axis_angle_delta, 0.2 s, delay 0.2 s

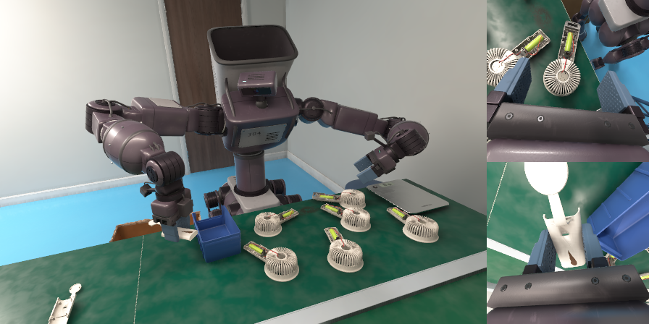R 708 -395 123, 0 0 -100, -77 63 0, 38. L 600 238 127, -40 -67 -63, -85 52 0, 94. Camera 1324 -365 522, -90 23 -36, 27 96 -7

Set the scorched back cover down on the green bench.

right position: 4.0 -9.3 -3.8; rotation: -0.01 0.01 -1.00 36.1; gripper: 2.6
left position: 0.0 0.0 -0.1; rotation: 0.02 0.98 -0.19 0.1
